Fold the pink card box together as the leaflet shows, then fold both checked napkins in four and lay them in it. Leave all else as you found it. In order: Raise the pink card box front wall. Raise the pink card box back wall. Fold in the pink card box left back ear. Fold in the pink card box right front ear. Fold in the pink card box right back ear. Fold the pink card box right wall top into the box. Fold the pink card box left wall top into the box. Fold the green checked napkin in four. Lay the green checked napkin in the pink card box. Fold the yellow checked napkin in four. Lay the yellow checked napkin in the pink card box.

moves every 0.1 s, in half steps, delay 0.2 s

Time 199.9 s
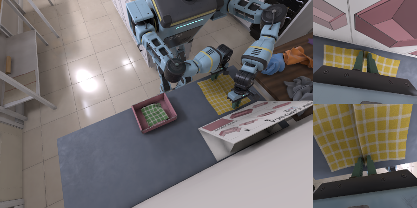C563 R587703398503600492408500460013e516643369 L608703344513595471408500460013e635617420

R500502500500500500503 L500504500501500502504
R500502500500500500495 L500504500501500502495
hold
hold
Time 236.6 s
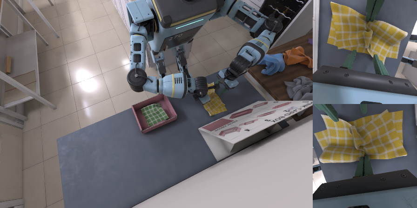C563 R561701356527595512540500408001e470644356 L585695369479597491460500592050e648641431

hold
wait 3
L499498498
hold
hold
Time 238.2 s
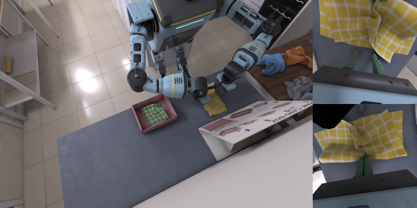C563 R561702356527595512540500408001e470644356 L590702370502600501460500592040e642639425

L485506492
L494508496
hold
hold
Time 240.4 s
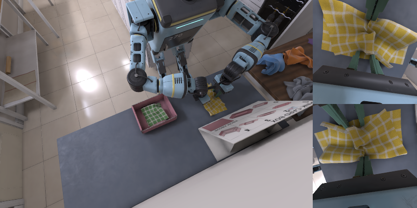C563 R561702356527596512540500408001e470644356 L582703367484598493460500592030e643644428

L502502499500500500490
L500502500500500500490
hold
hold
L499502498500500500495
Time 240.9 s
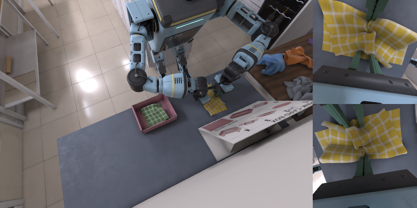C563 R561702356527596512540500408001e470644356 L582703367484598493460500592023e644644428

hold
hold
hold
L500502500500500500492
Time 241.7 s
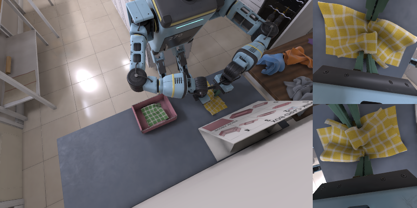C563 R561702356527596512540500408001e470644356 L582703367484598493460500592010e643644428

L500502500500500500493
L500502500500500500493
hold
L500504500502500499505
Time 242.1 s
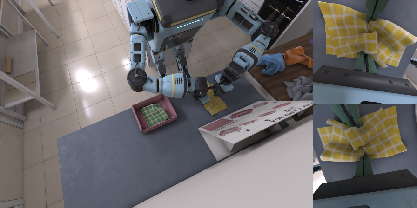C563 R561702356527596512540500408001e470644356 L582703367484598493460500592003e643644428

L500504500502500499495
L500502500500500500500
hold
hold
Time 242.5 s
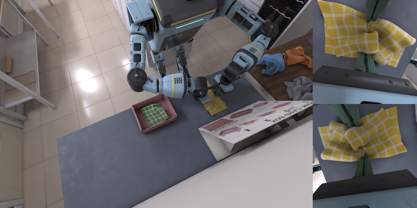C563 R561702356527596512540500408001e470644356 L582703367484599493460500592002e643644428

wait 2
R500494500 L502494499
R500484500 L502486499
R500476500 L500476500
R500472500 L500472500
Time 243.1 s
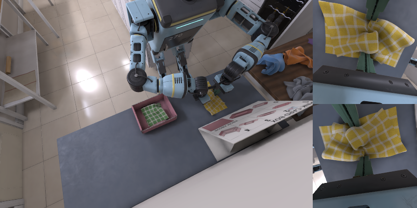C563 R561701356527596512540500408001e470644356 L582702367484598493460500592002e643644428

R500468500 L502468499
R500466500 L502468499
R500466500 L500466500
R500464500 L499464498
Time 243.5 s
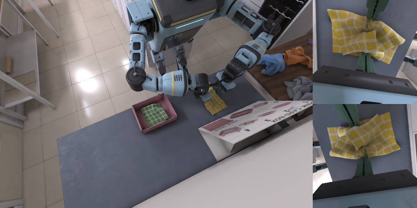C563 R561694356527596512540500408001e469641356 L583696367484598493460500592002e644641428

R500462500 L499462498e504474498
R500460500e503476496 L500462500
R501460502e501474497 L502460499
R500462500 L502460499
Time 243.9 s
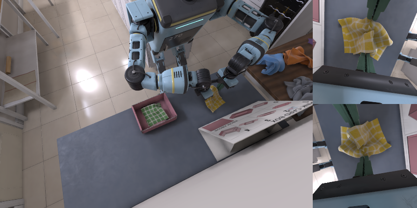C563 R561686356527596512540500408001e469638355 L583688367484598493460500592002e644637427

R500464500 L500462500
R500464500 L500464500
R501464502 L500464500
R501466502 L500466500
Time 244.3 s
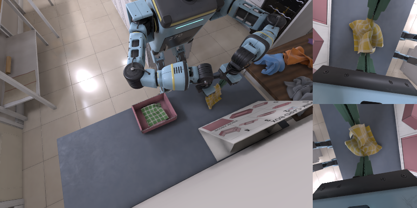C563 R561678356527596512540500408001e469633355 L583679367484598493460500592002e645632427

R500470500 L501470497
R502472499 L502474499
R500474500 L500476500
R500480500 L500480500
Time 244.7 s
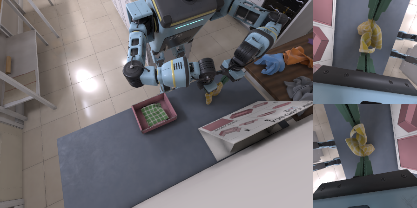C563 R561671357527596512540500408001e470630354 L583672367484598493461500592002e644629426

R499488498 L500488500
hold
R500500500
hold
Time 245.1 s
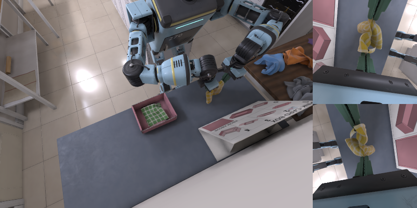C563 R561667357527596512540500408001e470628354 L583669367484598493461500592002e644627426

hold
hold
hold
hold
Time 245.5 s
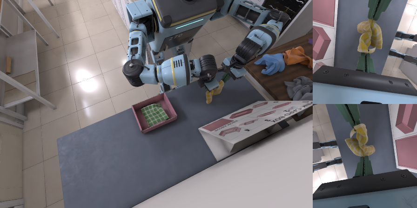C563 R561667357527596512540500408001e470628354 L583669367484598493461500592002e644627426

hold
hold
hold
hold
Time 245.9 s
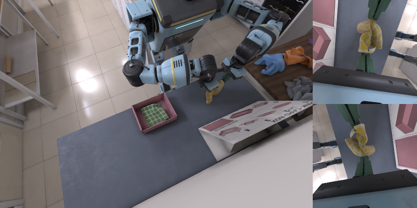C563 R561667357527596512540500408001e470628354 L583669367484598493461500592002e644627426

hold
R500498500 L500498500
R499488503499500503500 L499488503
R496476506 L498476505
R492468511498500505500e503470501 L496466511
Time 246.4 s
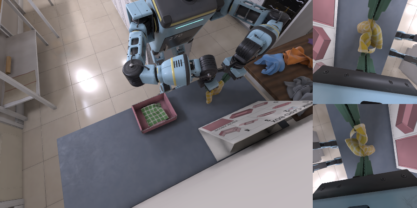C563 R561667357527596512540500408001e470628354 L583669367484598493461500592002e644627426

R490464512498500505500 L495460513
R493458513498500505500 L495456513
R491458513497500508500 L495458513e498472501
R491458513 L497458513
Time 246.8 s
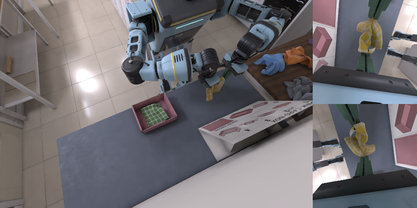C563 R560660358524597510540500408001e471622355 L582662369484598493461500592002e644623427

R493460513498500505500 L497460513
R493466508498500505500 L496464511
R495472507498500505500 L497472508
R496486504 L498484505
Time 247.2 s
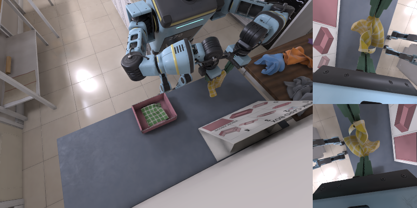C563 R558652361520598509540500408001e472617355 L582654372484598493461500592002e645618427

hold
R500500500
hold
hold
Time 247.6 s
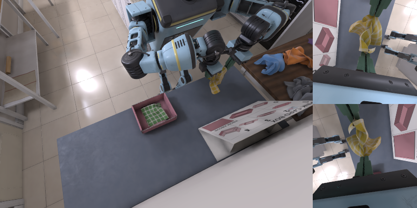C563 R557648362517598508540500408001e473614355 L581649373484598493461500592002e644616428

hold
hold
hold
hold
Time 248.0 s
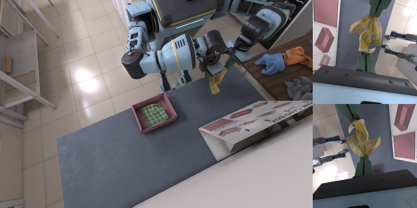C563 R557648362517598508540500408001e473614355 L581649373484598493461500592002e644616427

hold
hold
hold
hold
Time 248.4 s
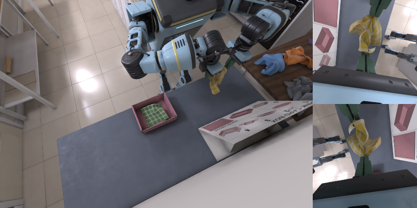C563 R557648362517598508540500408001e473614355 L581649373484598493461500592002e644616427

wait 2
R498510505501500497500 L496510504
R495520512502500495500 L491522509
R492528515504500494500 L488530512
R494532519504500491500 L486534516
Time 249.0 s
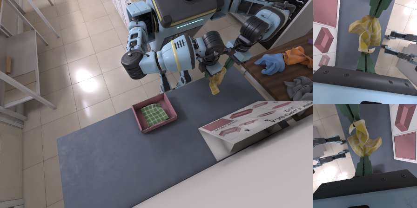C563 R557649363519598508540500408001e472615355 L580650374484598493461500592002e644617427

R493536521504500491500 L485538519
R491536522504500491500 L485538519
R491536522504500491500e473522500 L485538519e504512503
R492534520504500491500 L487534518
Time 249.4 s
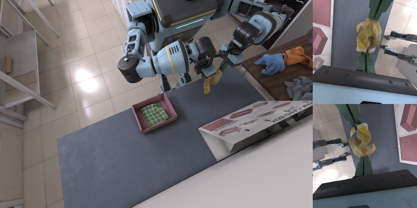C563 R555656367525596511540500408001e467621355 L577658377484598493461500592002e645621428

R493530517504500494500 L489528514
R495524513502500495500 L490524512
R497514508503500496500 L495514507
hold
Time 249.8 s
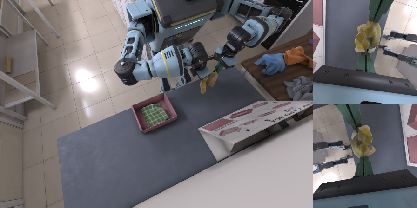C563 R553663371530594513540500408001e462626355 L574665381484598493461500592002e646624428

L500500500
hold
hold
hold
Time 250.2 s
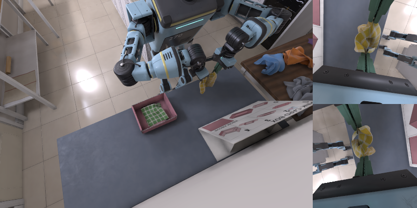C563 R553665372531594514540501408001e460627355 L574666382484598493461500592002e646625428

hold
hold
hold
hold
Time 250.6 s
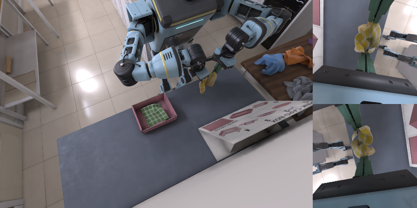C563 R553665372531594514540501408001e460627355 L574666382484598493461500592002e646625428

R496514506 L497514508
R495526512 L495526513
R500526504 L502526504
R509522491503498501500 L508522489503500501500
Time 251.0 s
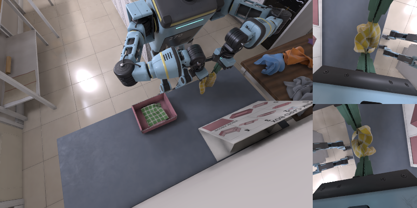C563 R553667373531594514540501408001e460628355 L574668383484599493461500592002e646625428

R513522482504498503500 L512520483505500502500
R514522479505498502500 L513522482506500504500
R514524479505498502500 L515524481505502502500
R514526479505498502500 L516526479505502502500
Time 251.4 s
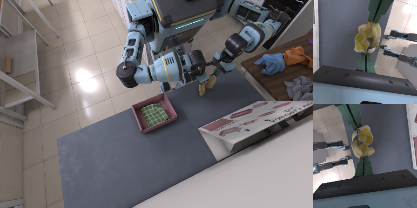C563 R554671371530594516540502409001e462631355 L575672381484599495461498592002e646628428

R516526479505498502500 L517526476505500502500
R518528478505498502500 L520528477506500504500
R519530475506498504500 L520528477506500504500
R519530475506498504500e527508500 L519528475505502502500
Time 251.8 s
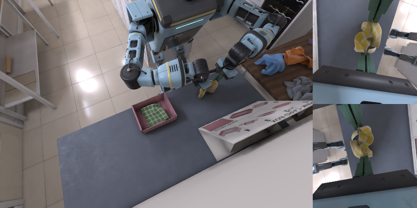C563 R558676367529594521542507409001e465634355 L579678376482598500462493592002e646632428

R519530475505498502500 L519530475505502502500
R519530475505498502500 L519530475506500504500
R519532475506498504500 L519530475506500504500
R519530475505496502500 L519530475505502502500
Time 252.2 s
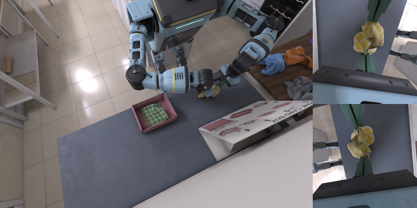C563 R562684360526593526543513411001e471637355 L583685370479598505463487592002e644636427

R519530475505496502500 L519530475505502502500
R517528476504498503500 L517528476505502502500
R517528476504498503500 L518526478505500502500
R516526479505498502500 L516526479505500502500e481506485
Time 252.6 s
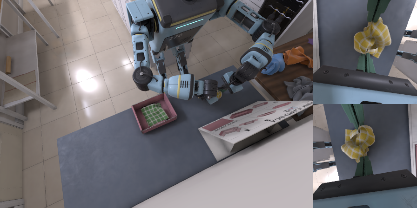C563 R567690355523592531545518413001e478641356 L587692365477597510464482592002e641639425

R514524479505500502500 L516524479505500502500e482504487
R514522479504500503500 L514522479505502502500e480508487
R513522482504498503500 L513520482504502503500e483508488
R513518485504498503514 L511516486504500503514
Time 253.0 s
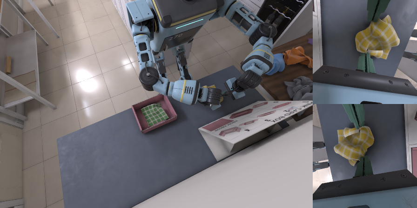C563 R570696350522591535546522414001e485644357 L591697360475596515465477591002e637641422

R507510487501500502510 L508510489503500501510
R504502491500500500519 L504504491502500499516
R505498488 L505498488
R508494485500500500518 L508494485500500500515
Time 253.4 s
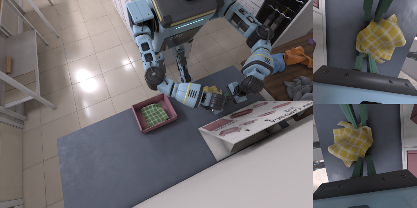C563 R572699347520591537546525415011e491645358 L593700357474595517466474590013e634642420

R507484483 L507486483
R507474483500500500506 L505474484500500500506
R504456491 L504454489
R500440500497500499500e491464491 L502440499497500499500
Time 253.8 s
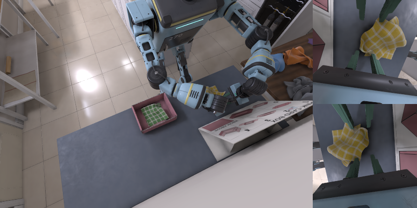C563 R574697344520591537546525415039e494644359 L594698353474595518466474590040e631642418

R487440513489504501500 L499442521488498495500
R474448529482506500500 L497448539480496492500
R466456539478506500500 L496456551478496491500e568472551
R458470546473508500500 L494470559475494490500
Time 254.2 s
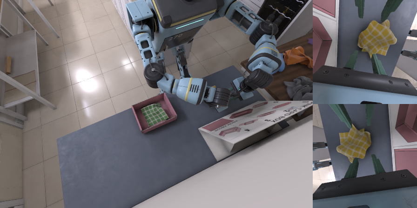C563 R572685345520593532545520413040e491637357 L595686356477597512464480591040e635636419

R458484546473508500500 L493484562477494489500
R475494530484504499500 L495494540486498494500
R494498510496500500500
hold
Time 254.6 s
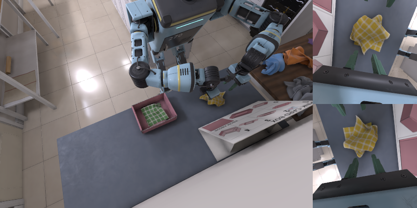C563 R564679354522597512540502408040e476632355 L593680368484599493460500592040e649632431

hold
hold
hold
hold
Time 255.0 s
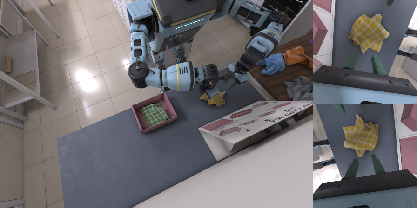C563 R564679355522597512540502408040e475631355 L593680368484598493460500592040e650632433

L501500502
hold
hold
L500500500500498500500
L505500502504486504500
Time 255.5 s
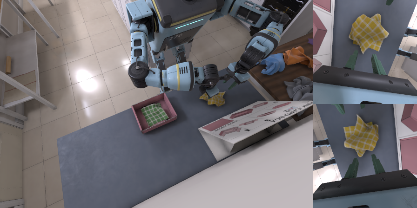C563 R564679355522597512540502408040e475631355 L594680369484598493460500592040e650632433

L511500504507474510500
L513502505508468512500
L512502505509468513500
L510504506509468513500
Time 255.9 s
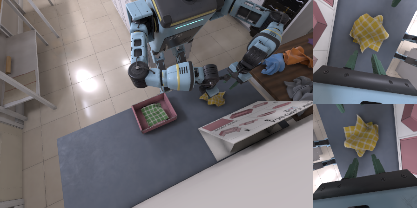C563 R564679355522597512540502408040e475631355 L595680369480598494449495586040e651633434

L510506506508468512500
L511506504508468512500
L509508504511468513500e509506513
L507510505511468513500e509506513
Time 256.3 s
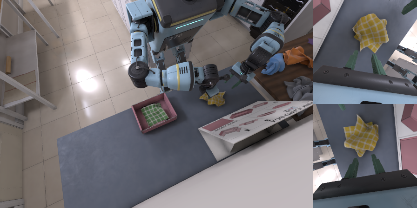C563 R564679355522597512540502408040e475631355 L597681370473596495430484570040e654635437

L508510503508470512500e510508515
L506510504508470512500e511510517
L506512504508468512500e511510517
L505514502508468512500
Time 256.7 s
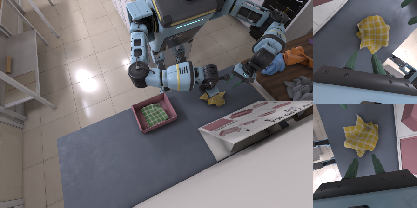C563 R563679355522597512540502408040e475631355 L599683371465593494418472550040e656637441

L505514502509468513500
L504514503509468513500
L502518504510468511500
L503518501508470512500
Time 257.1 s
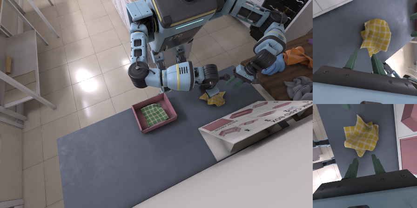C563 R563679355522597512540502408040e475632355 L600686372458590491412461527040e658639445

L503520501508470512500
L501520502508468512500
L500520500508468512500
L500522500508468512500
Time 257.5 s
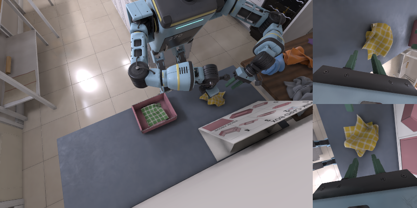C563 R564679355522597512540502408040e475632355 L601690372453587487412452502040e660643449

L498524501509468513500e506508517
L498526501509468513500
L496524500508472512500
L487520495505482506500
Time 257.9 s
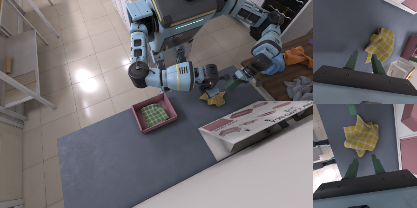C563 R564679355522597512540502408040e475632355 L601695372448583480420445478040e661646452

L477512489
L471506486
L469502487500500500496
L474502488
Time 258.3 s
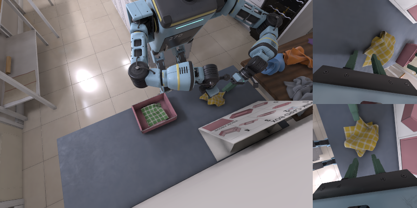C563 R564679355522597512540502408040e475632355 L597699370447582477425443467040e661648453

L479502490
L488502495
hold
hold
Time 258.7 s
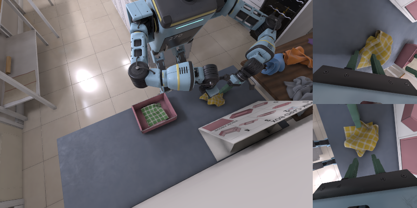C563 R563679355522597512540502408040e475632355 L592700368447582477425443467036e658649448

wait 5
L502502499
hold
hold
L499504498505500487500
L499506498510500475500
L499508498513500469500
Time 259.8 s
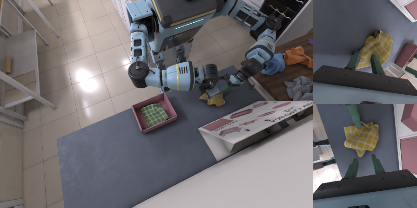C563 R563679355522597512540502408040e475632355 L592700368448583478424444467036e658649448

L499508498515500468500e472470449
L499508498513500469500e471468452
L499508498512500470500
L500510500512500470500
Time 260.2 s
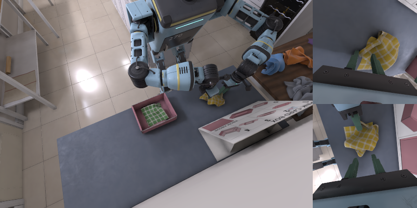C563 R564679355522597512540502408040e475632355 L591701368469594487414467462036e654644439

L500508500513500471500
L500506500507500483500
hold
hold
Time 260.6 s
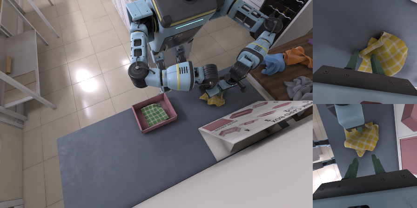C563 R563679355522597512540502408040e475631355 L591703368489599495409487460036e647639430

R500500500 L504502500501502502490
L505504502501502502490
L508504503502500499490
L507504505501500497490
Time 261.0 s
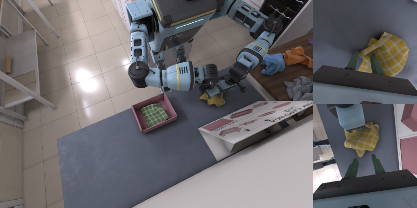C563 R563679355522597512540502408040e475631355 L592703368491599496409490461028e646639429

L507504505500500496500
L506504504502500495492
L508504503503500496500
L508504503501500497495
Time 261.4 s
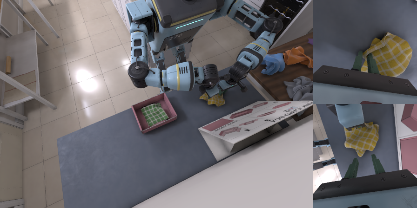C563 R563679355522597512540502408040e475631355 L593703369493600497408493460009e646639429

L509504504
L509504504502500499500
hold
hold
